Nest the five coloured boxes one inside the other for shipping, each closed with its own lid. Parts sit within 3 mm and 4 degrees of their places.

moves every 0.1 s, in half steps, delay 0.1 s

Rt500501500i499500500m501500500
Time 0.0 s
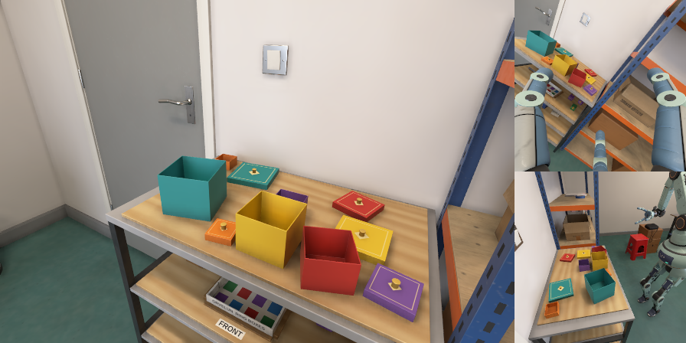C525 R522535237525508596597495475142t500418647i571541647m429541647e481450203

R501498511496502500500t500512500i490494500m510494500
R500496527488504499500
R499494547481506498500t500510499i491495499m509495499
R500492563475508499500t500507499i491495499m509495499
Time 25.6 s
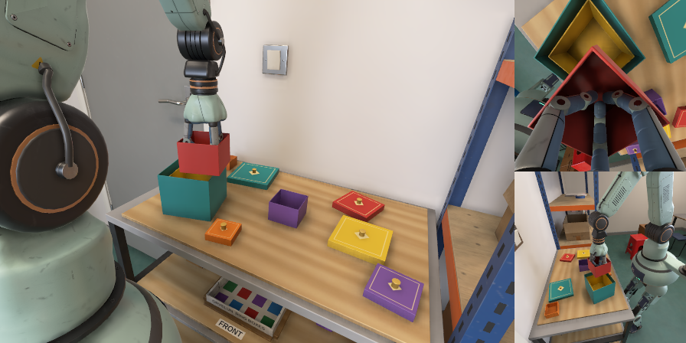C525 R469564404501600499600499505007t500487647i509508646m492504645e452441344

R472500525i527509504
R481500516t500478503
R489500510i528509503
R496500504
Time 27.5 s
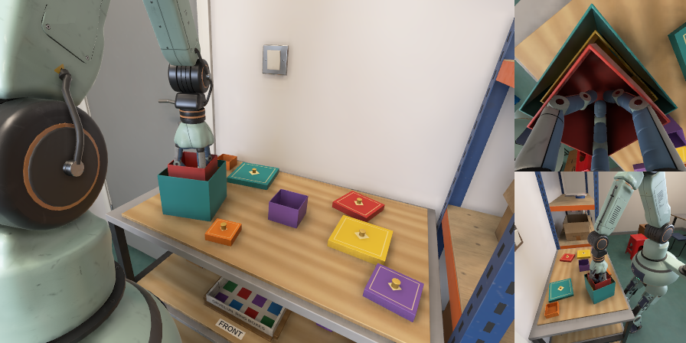C525 R463585410500600499600500503008t500486647i512507647m493504645e454450361

R500554500t500478503
R500538500
R500526500
R500516500
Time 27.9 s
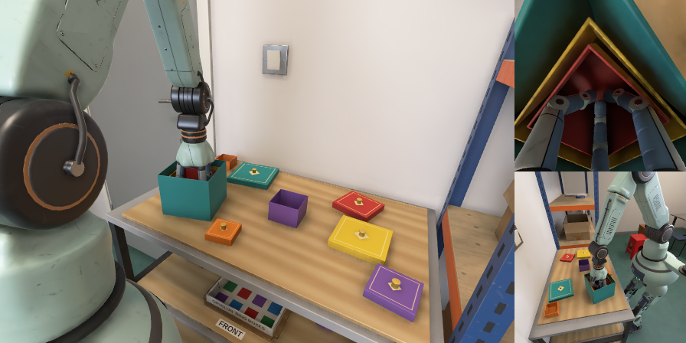C525 R463594410500600499600500503008t500485647i512507647m494504645e456455367

R500508500t500479503
hold
Rm470523504
Rt500480502
hold
Rt500500501i503500502m494505505
Rt500503500i497498500m498501503
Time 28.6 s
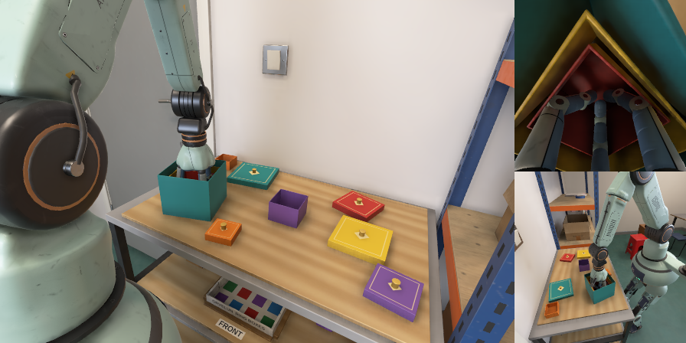C525 R463596410500600500600500503007t500486646i512507647m494504644e456456368

Rt500505500i495497500m501499502
Rt500507499i493496499m505496499
Rt500506500i494497499
Rt500505500i495498499
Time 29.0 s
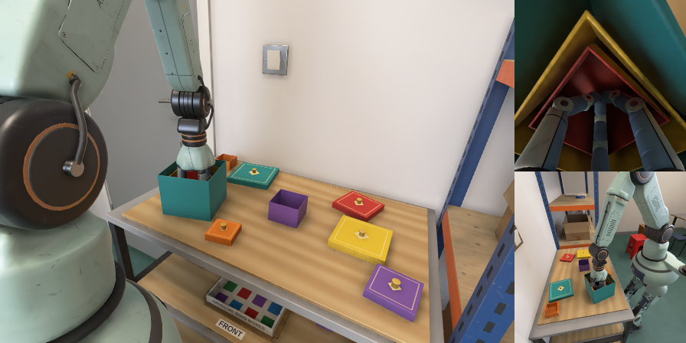C525 R463596410500600500600500503000t500491647i508504648m494504648e456456368

R500498500t500506497i490495495m509494495
R500496500t500518489i476487483m524486483
R500492500t500527480i466480468m534480468
R500486500t500527480i466481468m534480467
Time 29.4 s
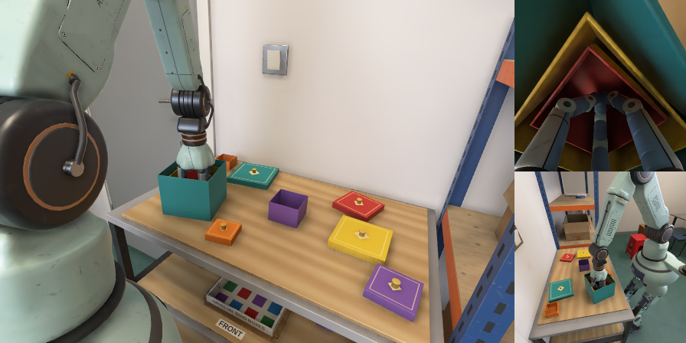C525 R463595410500600500600500503000t500494646i506503647m495503647e456455368

R500476500t500520486i473485477m527484476
R499462498t500514491i481489485m520489485
R499446498t500507496i489493492m512494492
R500430500t500501498i497498497m504498497
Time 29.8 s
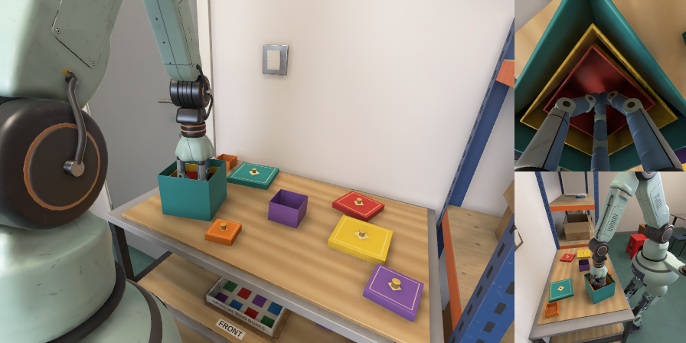C525 R463588409500600500600500503000t500493646i506502647m495503647e455453364

R500422500t500501498m504498497
R500422500m504498497
R500436500
R500450500t500503499i496497498
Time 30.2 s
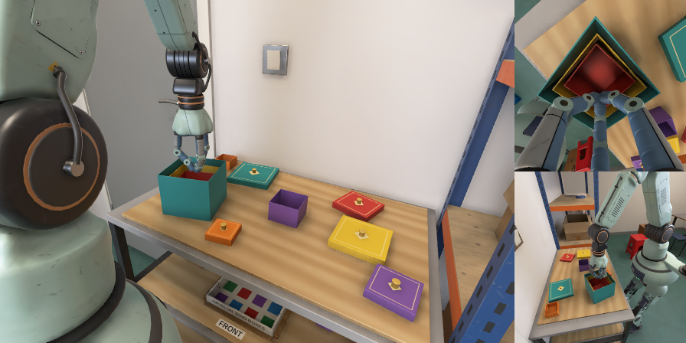C525 R463570409500600500600500503000t500491646i507503646m494503647e452444350

R500468500500502500500
R501486502
hold
hold
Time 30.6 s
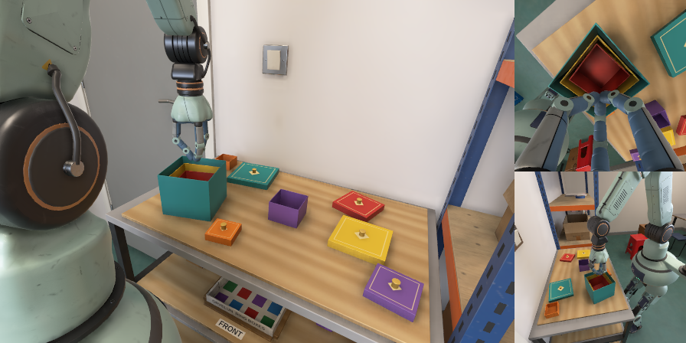C525 R463566409500600500600500502000t500491646i508503647m494503647e452442347

hold
R523500497500504500500t500502499i497498498m503499498
R548502494500512500500t500498499i501501499m498502499
R573502490500518500500t500493500i506504500m493505500
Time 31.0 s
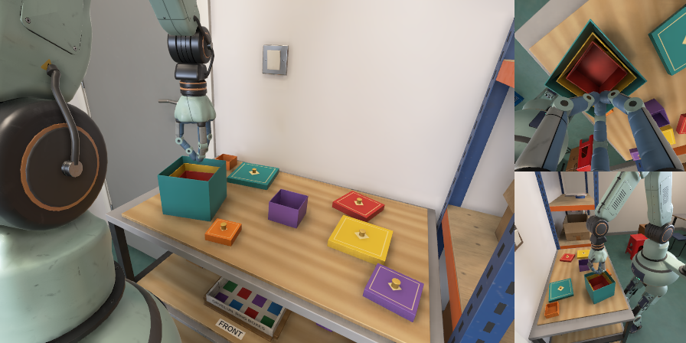C525 R468566409500600500600500498001t500491646i508503646m494504646e453443347

R590502488500522500500t500492500i508505500m492505500
R599504488500524500500t500495501i506504501
R602510489500526500500
R599524488500526500500i500501500
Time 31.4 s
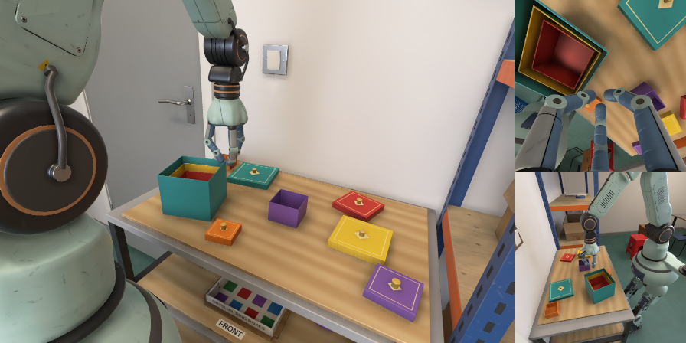C525 R489567406499600500598501480016t500484646i515507647m486509646e461445349

R596536490499526498500t500501500m500500501
R587544490501524497500i499500500m501499500
R574548492501522497500m501499500
R557540494499518498500
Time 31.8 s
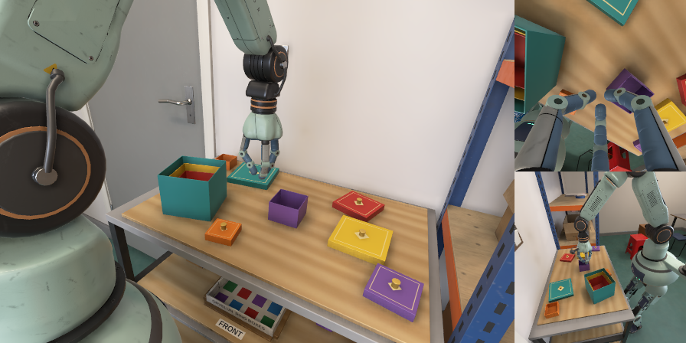C525 R506575404499600500593501464016t500484646i514508647m486508647e469449353

R540528496499512498500t500501500i499500500m501499500
R525518496501508497500
R517512498502506499500
hold
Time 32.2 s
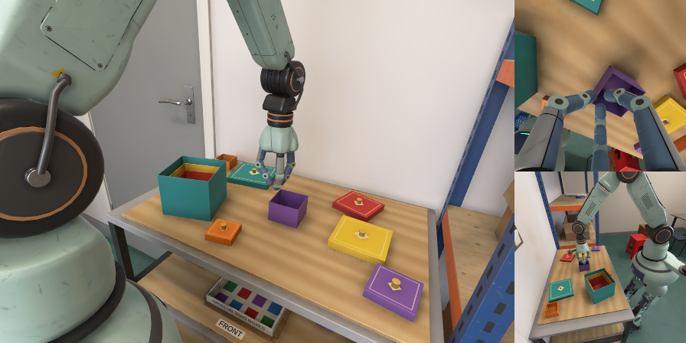C525 R515581403500600500590500456014t500485646i513507647m487508647e476454357

hold
R500500500
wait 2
R498514501
R496528502
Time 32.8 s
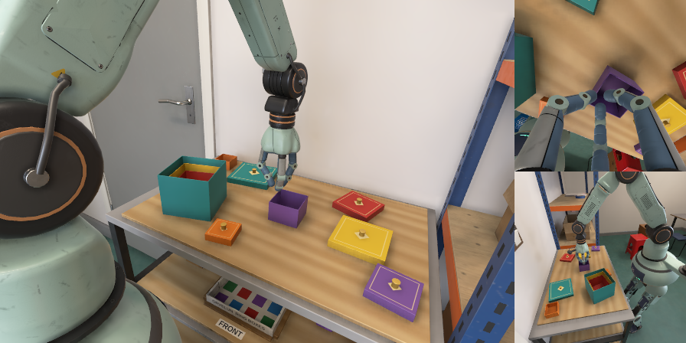C525 R515581403500600500589500455013t500486646i513507647m487507647e477455358

R498534501
R500528500
R500522500
R500516500
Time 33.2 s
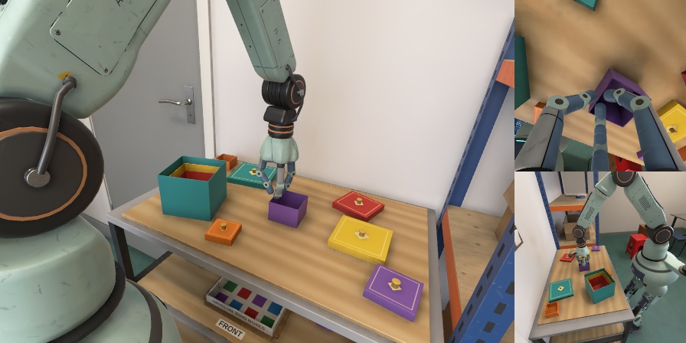C525 R515588404500600500589500455013t500486646i513507647m487507647e479458361

hold
R500502500
hold
hold
Rt500504500i496498500m504497500
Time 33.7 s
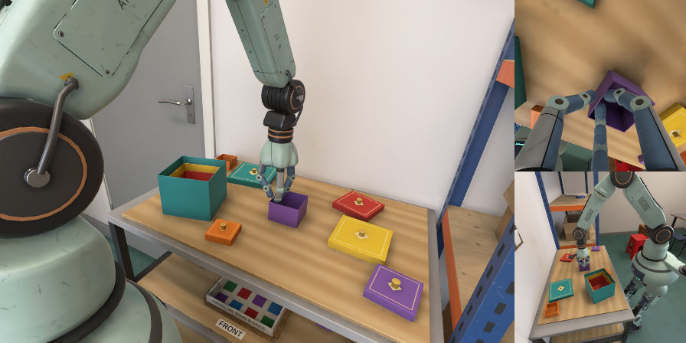C525 R515590404500600500589500455013t500486646i513507647m487507647e479459361

hold
Rt500504500i495497500m505497500
Rt500504500i495497500m505497500
Rt500499500i495497500m501500500
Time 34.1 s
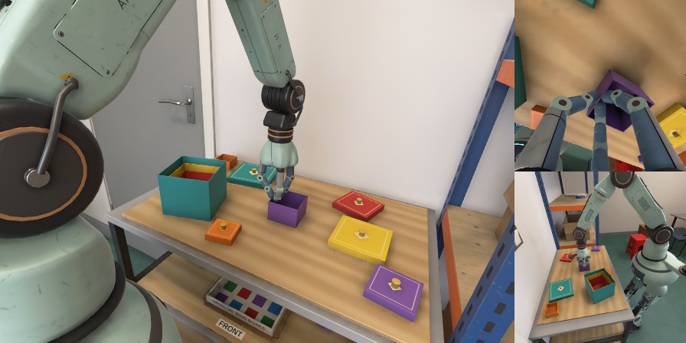C525 R515590404500600500589500455005t500489647i509505647m491505647e479459361

Rt500499500i495497499
Rt500505498i495497497m506496497
Rt500509496i491495494m511493494
Rt500511494i489493491m514492491
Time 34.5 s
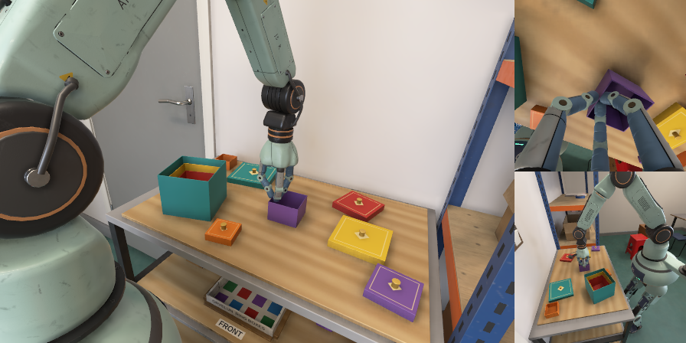C525 R515590404500600500589500455001t500490647i506504647m493504647e479459361

Rt500510495
R500498500t500510495i489493492
R500492500
R500482500
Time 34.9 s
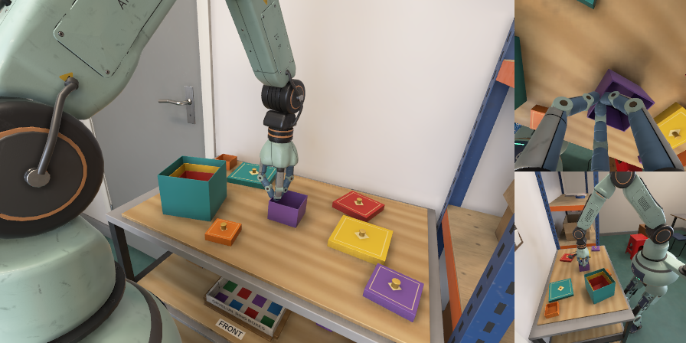C525 R515589404500600500589500455000t500491646i506504646m494504646e479458361

R500474500
R500468500
R500462500
R500462500
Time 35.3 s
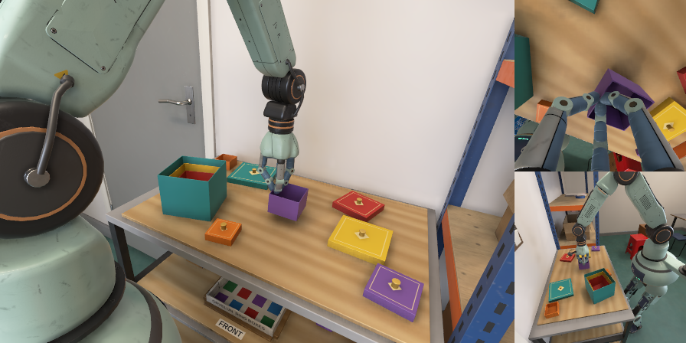C525 R515582404500600501589500455000t500491646i506504646m494504646e477455358

R500464500
R499476498
R500490500
R500498500
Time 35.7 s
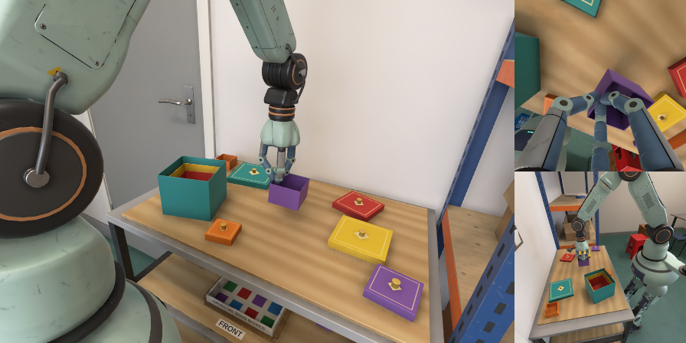C525 R515577404500600501589500455000t500491646i506504646m494504646e475452355

hold
hold
R486480503499498503500
R470458504500494504500
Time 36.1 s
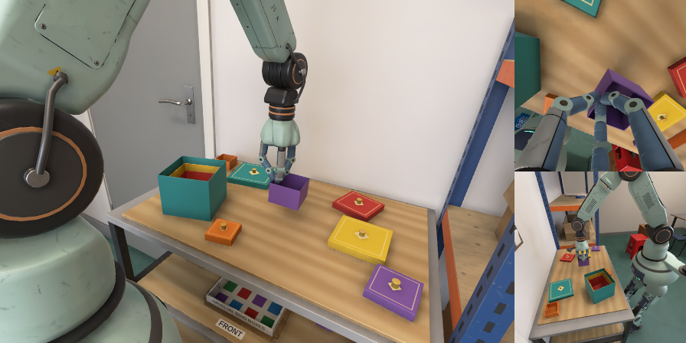C525 R515576404499600500589501455000t500491646i506504646m494504646e475452355

R460438504504492507500
R452428506504490509500
R448428508504490512500
R446434509504490512500
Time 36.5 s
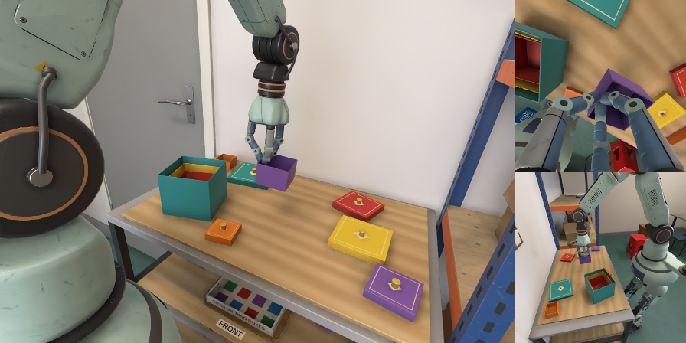C525 R503560405493600503592508462000t500491646i506504646m494504646e466445347

R438448511503490510500
R429464511503490510500
R420480513504490512500
R412494513504490512500
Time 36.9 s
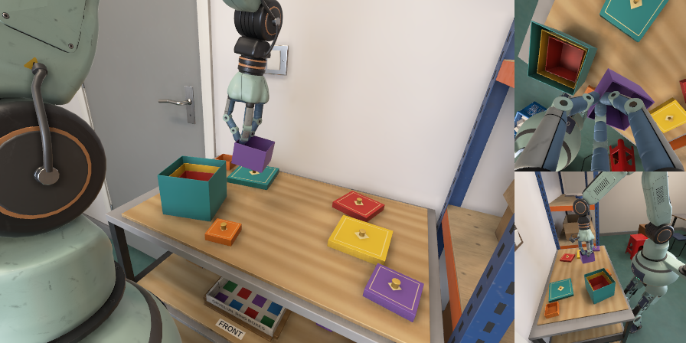C525 R488552408485599504594515470000t500491646i506504646m494504646e459441342

R408498513502488513500
R409500514502488513500
R413500514503490510500
R423500512503492510500
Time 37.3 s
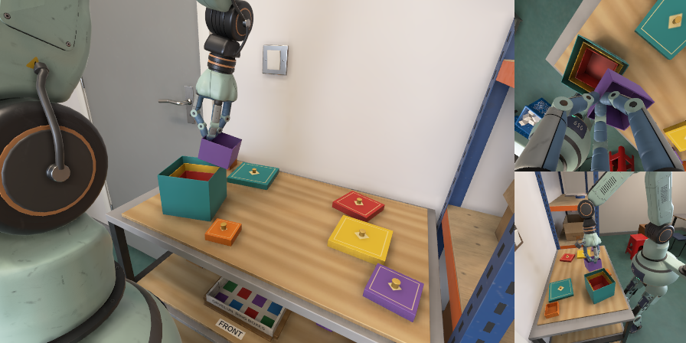C525 R468551411478597504595523478000t500491646i506504646m494504646e455440341

R442500509502494508500
R459500507501496506500
R473498504500496504500
R483500502500498504500
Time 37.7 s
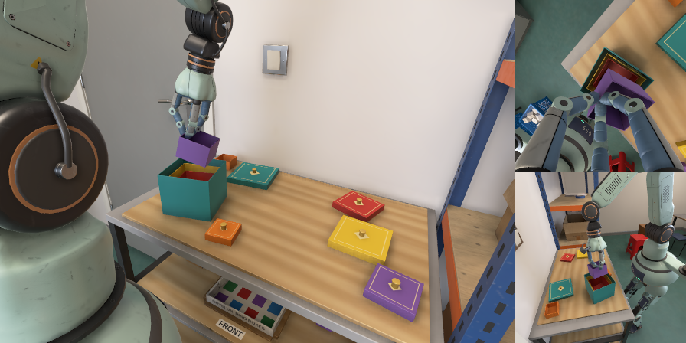C525 R457551412473596504595527482000t500491646i506504646m494504646e453440341

R492500502
hold
R500500500
hold
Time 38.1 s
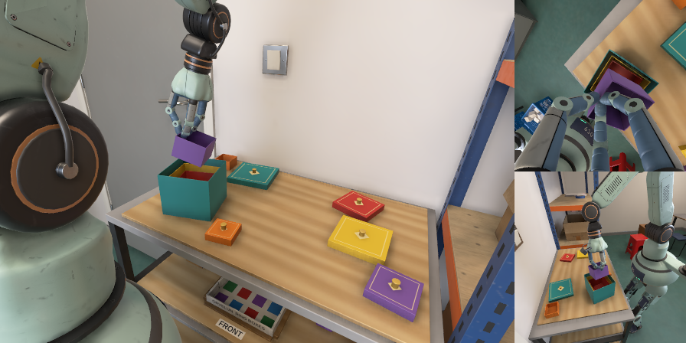C525 R456551412472596504594528482000t500491646i506504646m494504646e453440342

hold
R500520500
R502540499
R502552499
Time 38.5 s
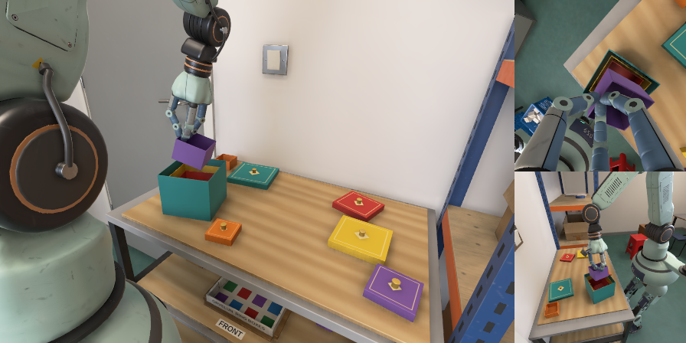C525 R456556412472596504594528482000t500491646i506504646m494504646e454441344

R500556500
R498558501
R497558499
R497552499
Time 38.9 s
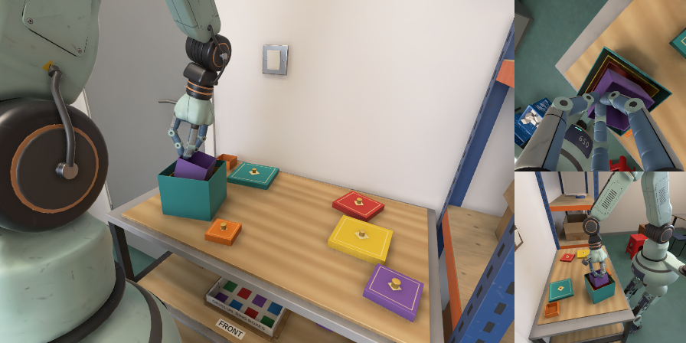C525 R456568412472596504594528482000t500491646i506504646m494504646e456445352

R497542499
R497536499
R498532501
R498528501
